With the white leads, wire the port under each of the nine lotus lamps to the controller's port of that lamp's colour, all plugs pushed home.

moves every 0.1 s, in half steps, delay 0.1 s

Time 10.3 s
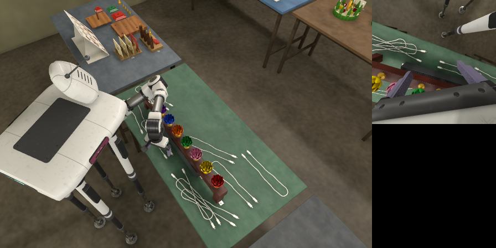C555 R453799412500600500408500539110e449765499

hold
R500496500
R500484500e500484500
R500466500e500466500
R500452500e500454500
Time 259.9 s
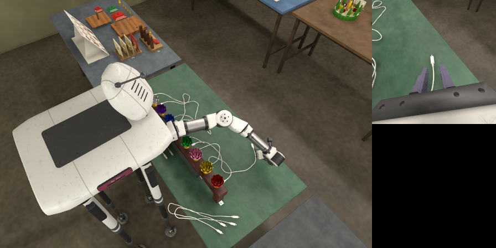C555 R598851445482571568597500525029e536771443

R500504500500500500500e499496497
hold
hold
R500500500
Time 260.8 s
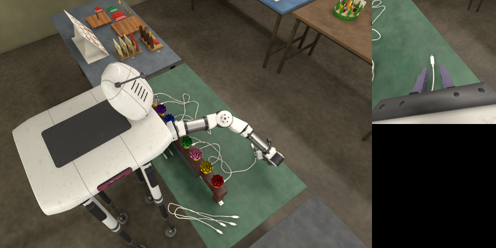C555 R597853447482571569597500525029e536772444

R486522533500508500500
R488526534500508500500
R491528529500506500500
R493526521e496506511
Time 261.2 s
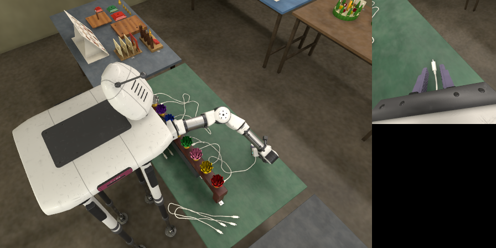C555 R594858454486571569598500519029e534773450

R497520514e500506504
R500516509e499504502
R499512506
R501506503
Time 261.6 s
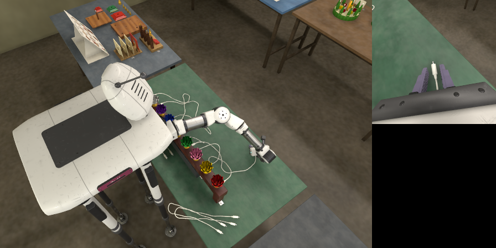C555 R594862456486571569598500519029e534774451

hold
hold
R500504500500500500471
hold
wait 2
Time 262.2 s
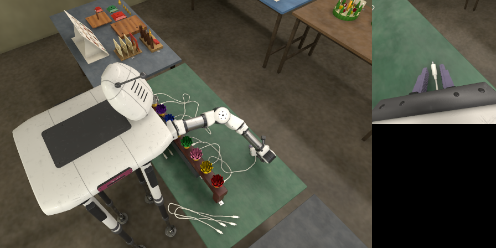C555 R594862456486570570598500519028e534774451

hold
hold
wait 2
R501492503
R500480504499498497500
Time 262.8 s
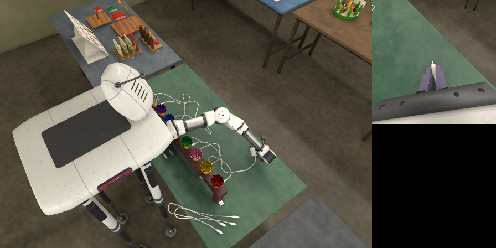C555 R593862456486570570598500519010e534774451

R497464505499492493500
R492456507501484489500
R489456512502476485500
R486462513500470484500
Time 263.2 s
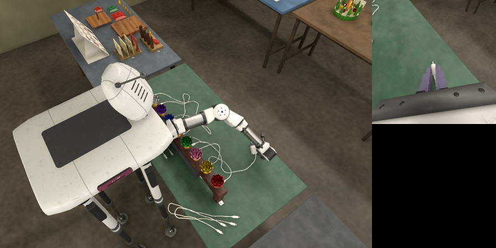C555 R593855457485571569597495525010e532770454

R485466514501468482500e489478519
R482470515499466481500e489476519
R479472518498466483500e483476527
R478472520495466484500e480478532
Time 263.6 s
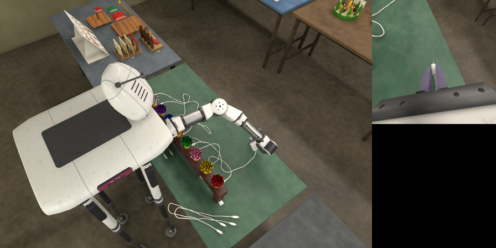C555 R589848460480573565587483546010e530764458

R473472519495466484500
R469470522494464485500
R465468526492464486500
R460466530489466487500
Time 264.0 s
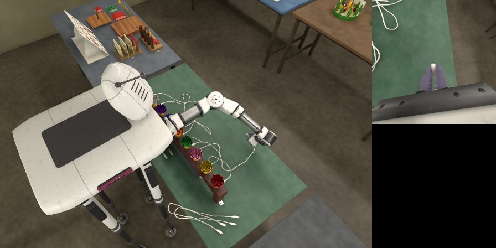C555 R582841465473579555567474570010e523759469

R455464532488466489500e453468551
R450466532486464492500e452472549
R447470532487464495500e448476549
R446476534486464497500e446482548
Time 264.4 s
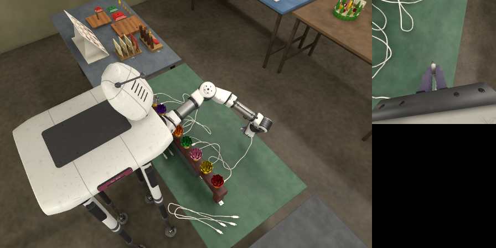C555 R572834471467586540544477587010e511752480

R444480535485464498500
R440482533484466500500
R436486535484466500500
R434488536484464500500e429492545
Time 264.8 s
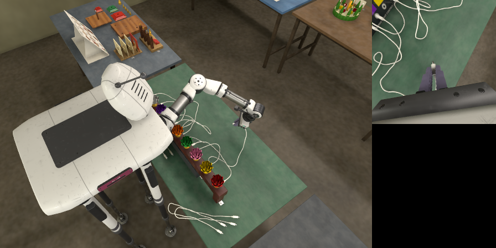C555 R560829478461590520519486597010e498751490

R429492536485464498500e424490542
R424494538483466497500e415494542
R417494538481468501500e406500541
R410492541480468503500e403498535
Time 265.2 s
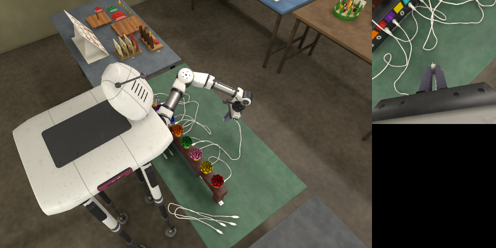C555 R543828486460591498493498600010e479749499

R406490541479470504500
R403488542481474505500
R400492540484476505500e400500515
R402500536487476499500e392498508
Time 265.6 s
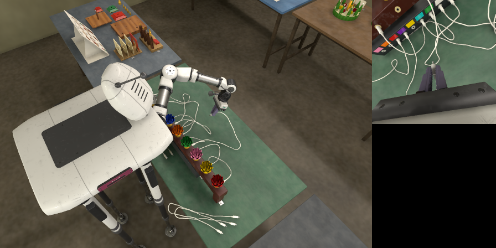C555 R525826494460589479474511596010e463749504

R404512531490474490500e382504502
R408524529491472483500e372510495
R405530527493474487500e382512486
R404526524495476497500e401508481
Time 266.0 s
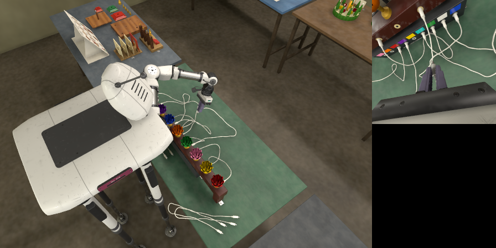C555 R502829501473589463455522586010e431751503

R408516522497484514500e444498485
R414504518498492529500e484486491
R425498515500498537500e508482498
R434496511502500538500e518484501
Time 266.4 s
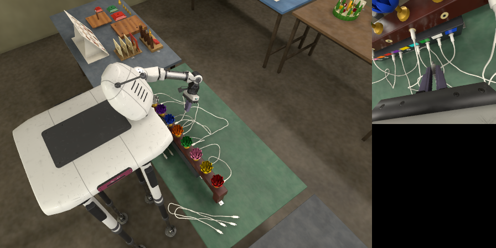C555 R484832504470586458444520581010e423750501

R440496510501504535500e522482501
R441498506501506531500
R452504500502506524500
R463510497503504515500
